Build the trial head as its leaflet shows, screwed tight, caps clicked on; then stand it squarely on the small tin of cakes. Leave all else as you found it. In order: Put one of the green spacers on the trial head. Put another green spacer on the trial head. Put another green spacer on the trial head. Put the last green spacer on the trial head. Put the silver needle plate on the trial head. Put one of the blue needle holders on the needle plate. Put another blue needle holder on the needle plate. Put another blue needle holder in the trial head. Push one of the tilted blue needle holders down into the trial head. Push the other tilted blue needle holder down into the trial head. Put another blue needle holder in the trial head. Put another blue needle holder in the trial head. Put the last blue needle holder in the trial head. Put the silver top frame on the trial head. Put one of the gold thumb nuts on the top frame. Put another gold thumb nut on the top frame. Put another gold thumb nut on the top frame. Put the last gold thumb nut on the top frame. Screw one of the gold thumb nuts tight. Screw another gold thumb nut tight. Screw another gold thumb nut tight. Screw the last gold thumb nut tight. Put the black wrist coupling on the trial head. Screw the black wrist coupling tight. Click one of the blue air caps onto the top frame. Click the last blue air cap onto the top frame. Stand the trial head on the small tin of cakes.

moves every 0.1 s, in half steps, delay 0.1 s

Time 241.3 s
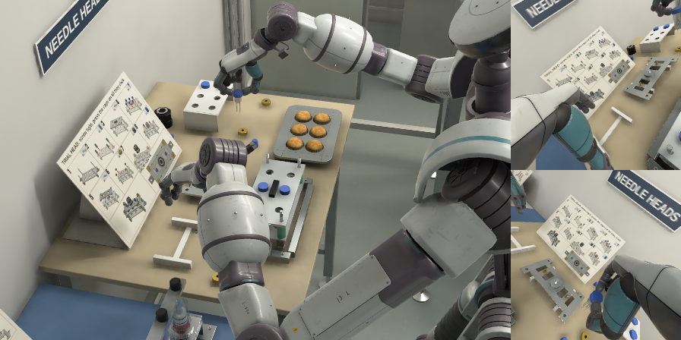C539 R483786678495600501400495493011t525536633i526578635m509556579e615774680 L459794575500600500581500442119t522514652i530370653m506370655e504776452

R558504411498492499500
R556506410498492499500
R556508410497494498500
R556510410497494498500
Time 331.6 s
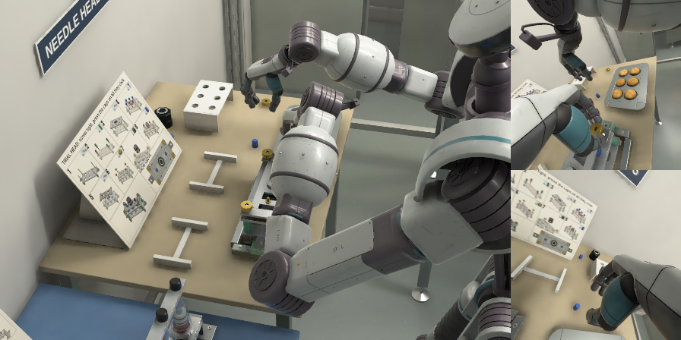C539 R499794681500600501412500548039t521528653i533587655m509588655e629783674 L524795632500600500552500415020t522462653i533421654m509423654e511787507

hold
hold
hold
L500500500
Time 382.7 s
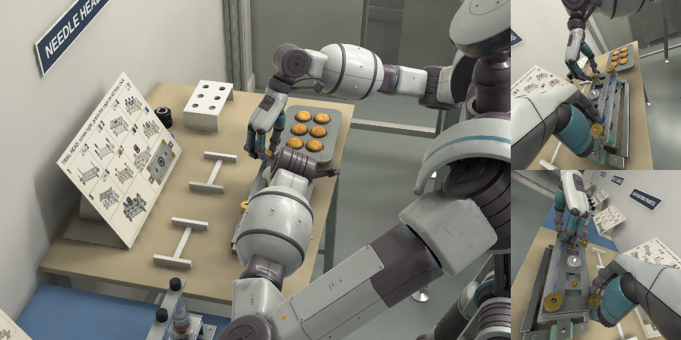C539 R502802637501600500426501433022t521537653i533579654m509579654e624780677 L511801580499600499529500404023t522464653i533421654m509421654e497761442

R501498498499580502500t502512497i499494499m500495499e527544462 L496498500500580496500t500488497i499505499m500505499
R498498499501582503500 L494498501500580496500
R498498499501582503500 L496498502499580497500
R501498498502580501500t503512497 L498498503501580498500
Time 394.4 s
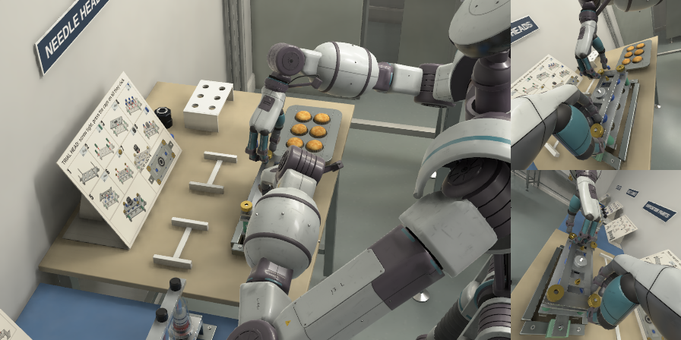C539 R502802636499600500448500415031t522533653i534584654m509585654e619778678 L511802580501600501555500417032t522468653i533415654m509416654e501769446

R501500498498502499500t500497500i500495500m500496500 L501502498499502502500t500502500i500504500m500504500
R498500499500512500500t500503499i499499500m500500499 L500502500499514502500m500499500
R498502499500526500500t501514496i498496498m500496498 L500502500500526500500t501490497i499503499m500504498
R500500500500540500500t503525492i498492497m499491496 L500502500500540500500t502478494i499508497m500509496
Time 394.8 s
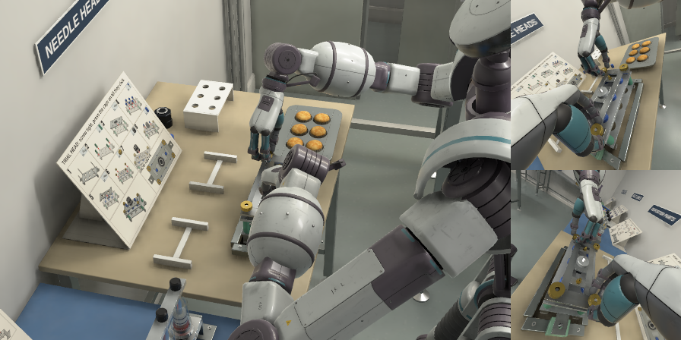C539 R502802636500600500449500414023t521535654i534577655m509578654e618778678 L511802580500600500556500417024t521466654i533422655m509422654e501770446

R500498500500548500500t503525492i499490497 L498502499498548499500t503471491i499513496m499513495
R500498500499552502500t504526491i499489496m499490496 L498500499498552499500
R498498499499548502500t506524492i498489496 L499500502501548498500t500474491
R497498501499536502500e519514489 L499500502501536498500i498512496m500510496
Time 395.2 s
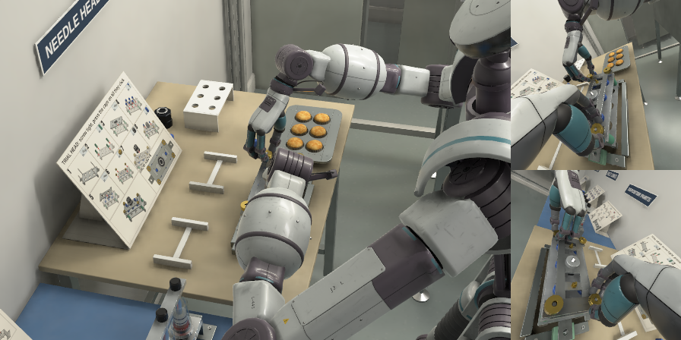C539 R503803636501600500423500436018t518539652i534576654m508578653e626779678 L511802580499600499526500403018t524462653i534423654m508425653e498763442

R497498501501522503500t509525492i498491497 L500500500501522498500m500509496
hold
hold
R497498501500512500500t510525492 L499500502498512499500t497475491
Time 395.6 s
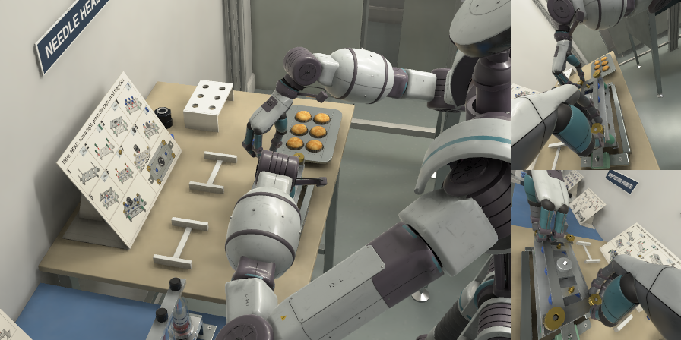C539 R503803636500600500413500450018t517538652i534576654m508577653e629781676 L511802580500600500508500400018t525462653i534423654m508425653e497759440

R497498501500524500500 L499500502500524500500
R497498501500530500500 L499500502500528500500
R497496501500528500500t511525492i497491497 L500500500501526498500
R498498499500518500500 L499500502501518498500
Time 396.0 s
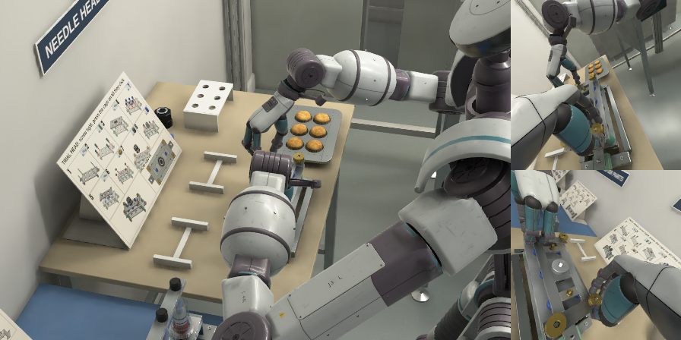C539 R503803636500600500407500463017t517539652i535576654m508577653e630782675 L511802580499600500495500400018t525462653i534423654m508425653e496757441

hold
Rt513525492i497490497 Lt496475491
hold
R497498501502502501500 L499500502500502500500
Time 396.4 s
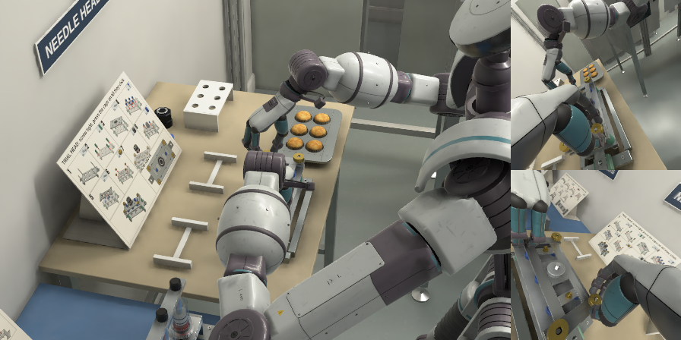C539 R502803636500600499405500470017t517539652i534576654m508576653e630783674 L511802580500600500487500401018t525462653i534423654m508425653e495756441

R497498501502512501500 L499500502500512500500
R498498499500524500500 L500500500500522500500t495475491
R498498499500528500500 L499500502500528500500
R497498501500526500500 L499500502500528500500
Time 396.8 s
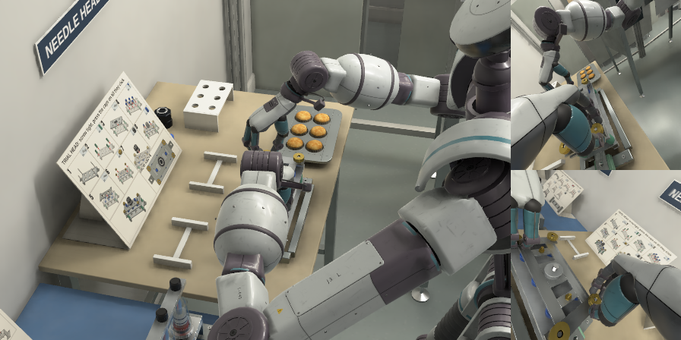C539 R502803636500600500403500478018t519538653i534577654m508576653e631784673 L511802580500600500479500402018t525462653i534423654m508425653e495755442

R497498501500518500500 L499500502500518500500
hold
Rt512525491i498488496 Lt494475491
hold
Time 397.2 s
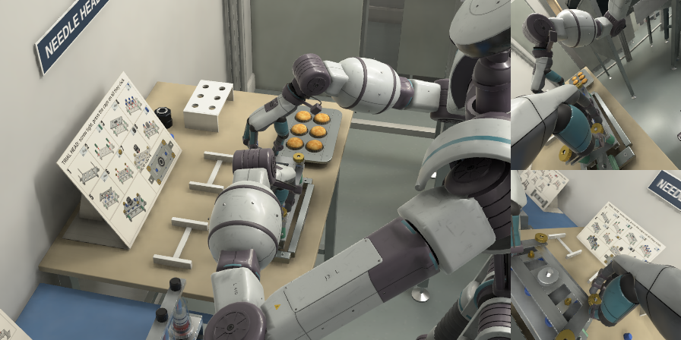C539 R502803636500600500401500490018t519538653i534577654m508576653e631786671 L511802580500600501467500406018t525462653i534423654m508425653e494754443

L502500501498504499500
R498498499500508500500 L500500500498512499500
R498498499500516500500 L499502502500522500500t493475491e490490512
R498498499500518500500 L499502502500528500500
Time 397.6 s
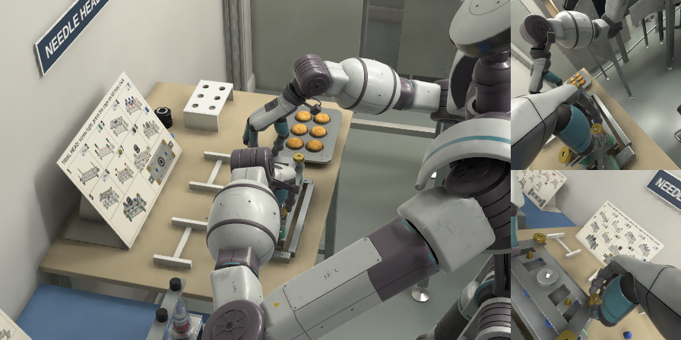C539 R502803636500600500400500493018t519539652i534577654m508576653e631787671 L511802580500600500462500408018t524462653i534423654m508425653e493754444

R498498499500516500500t513525492 L499500502500528500500
R497498501502510501500 L499500502500518500500
R497498501502506501500
hold
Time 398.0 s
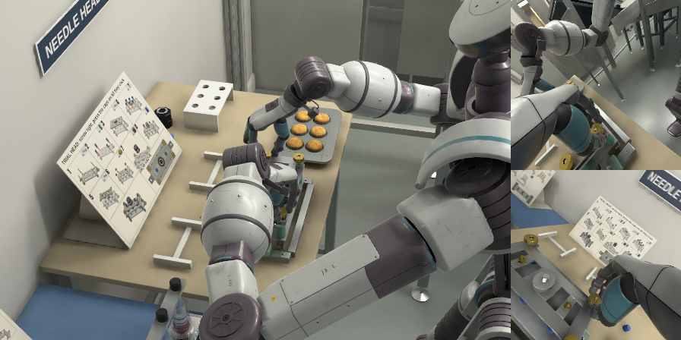C539 R502803636500600500400500502018t519539653i535577654m508576653e630789669 L511802580500600500449500414018t524462653i534423654m508425653e491752446

hold
L499500502500514500500t492475491m500508497
L499500502500526500500
Rt514525491 L499500502498528499500
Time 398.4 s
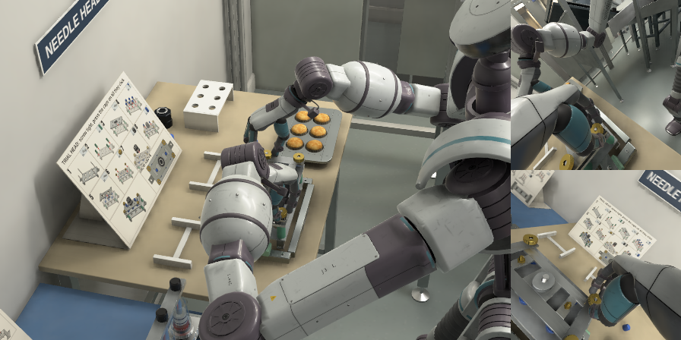C539 R502803636500600500400500502018t519538653i535577654m508576653e630789669 L511802580500600501443500418018t524462653i534423654m508425653e491752447

L499500502498526499500
L499500502500518500500
hold
Ri496487495 Lt491475491
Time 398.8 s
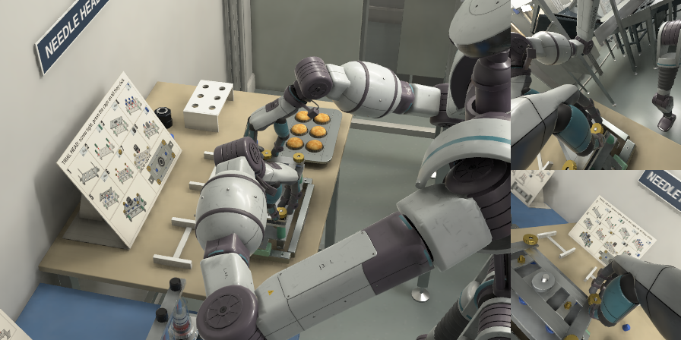C539 R502803636500600500400500502018t520539653i535577654m508576653e630789669 L511802580501600500432501427018t524462653i534423654m508425654e490752451

hold
L501500503499504502500
L499500502499510502500
L499500502500516500500
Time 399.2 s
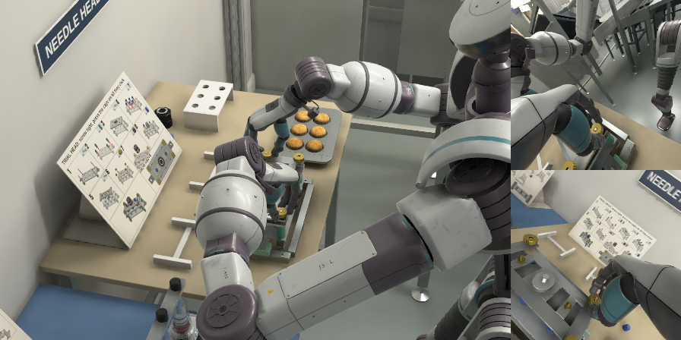C539 R502803636500600500400500502018t520538653i533577654m508576653e630789669 L511802580500600500431500427018t523462653i534423654m508425654e490752451

L499500502500518500500
L499500502500516500500
L499500502500510500500
hold
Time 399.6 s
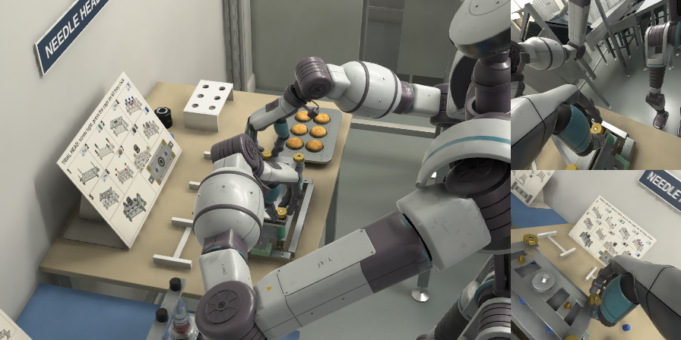C539 R502803636500600500400500502018t520538653i533577654m508576653e630789669 L511802580500600501425500434018t523462653i534423654m508425654e489752453

hold
Lt501478493i497514496m501507497
R500500500500500500500
hold
Lt502477492i497514495
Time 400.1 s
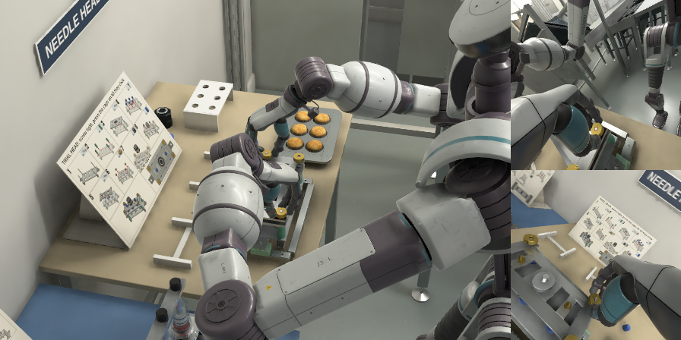C539 R502803636500600500400500501018t520538653i534577654m508576653e630789669 L511802580500600501424501435016t515461652i534422655m509425653e489752454

hold
R500500500500500500500 Lt503477493
hold
Lt504477492i497515495
hold
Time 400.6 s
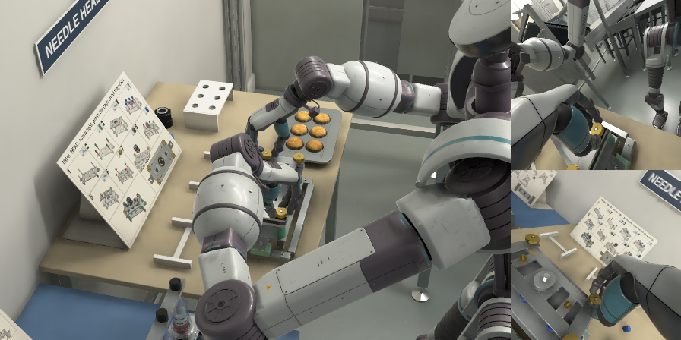C539 R503803636500600500400500500018t521539653i534578654m508576653e631788670 L511802580500600500424500436017t516461652i534422654m509425653e489752454

Rt512523492 Lt504478493i497514495
Rt506511497i499493498m500496498 Lt502489497i499507498m500503499
Rt500499500i500500501m500499500 Lt499500500i501500500m500500501
Ri500501500m500501500 Lt500501500i500499500m500499500
hold
Rt501500500i499501499m500501500 Lt500501500m500499500
Rt501499500i499501500m500502500 Li500499500m500498500
Rt501494500i500505500m500506500 Lt500505500i500495500m500493500
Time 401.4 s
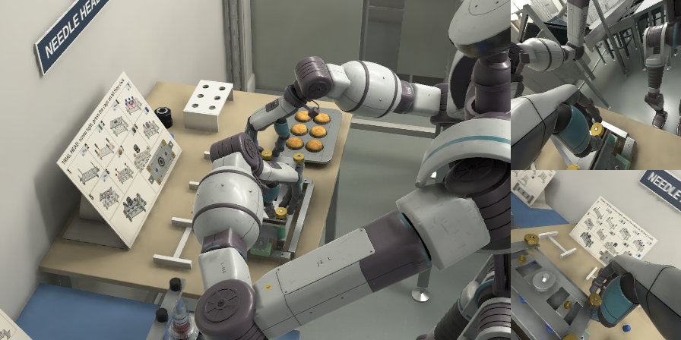C539 R502803636500600500400500501022t520536653i534580654m508578653e631789670 L511802580500600500423500436021t516463652i534420655m509424654e489752454

Rt502491500i500509500m501510501 Lt503509500i500491500m500488500
Rt501493500 Lt504508500i500493500m500488500
Rt500497500i500503500m501504501 L500500500t504504501i500498500m500495501
Ri500499500
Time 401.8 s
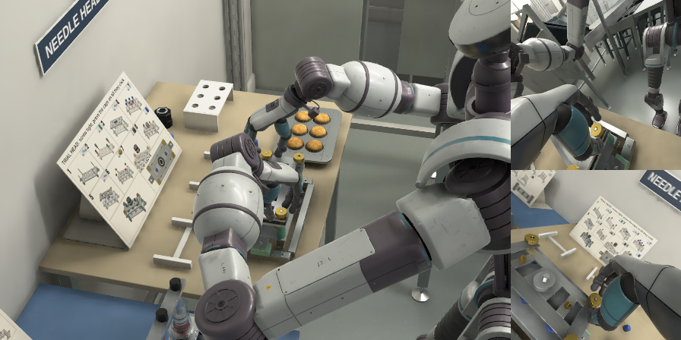C539 R503803636500600500400500501038t522529653i534588654m508587654e631789670 L511802580500600500423500436038t518471653i534412655m509413654e489752454

Lt502499500m500502500
R498498499 L500498500t501499500m500501500
R498494499500502500500 L500496500
R497492501500504500500 L500496500
R499494502 L500494500
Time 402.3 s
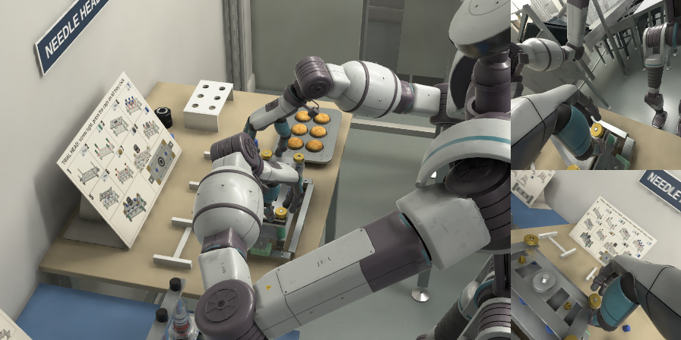C539 R502802636500600500400500502039t521528653i533587654m509588655e630789669 L511801580500600500423500436038t521471653i534413655m509412654e489752454

R500486500 L500486500
R500472500 L500472500
R500458500 L500458500
R500450500 L500450500
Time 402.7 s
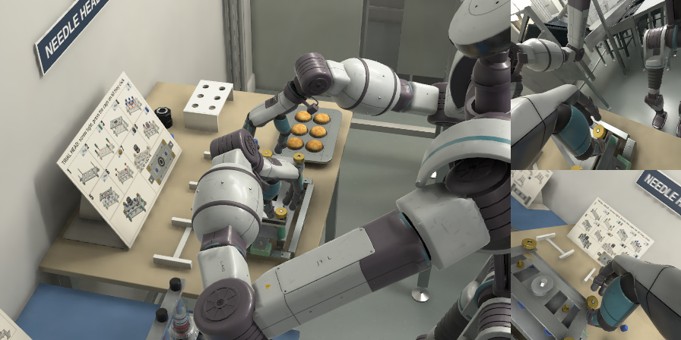C539 R502799636500600500400500503039t521528653i533587654m509588655e628788670 L511798580500600501423500436038t521471653i534413655m509412655e488751454

R500452500 L500452500
R501462498 L500460500
R500476500 L500476500
R500490500
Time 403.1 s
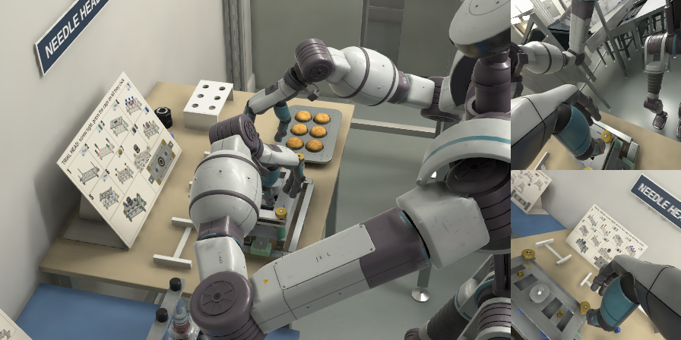C539 R502790636500600500400500503039t521528653i533587654m509588655e624785672 L511789580500600501423500436038t521471653i534413655m509412655e487747455

hold
hold
hold
B496502499
B487506496
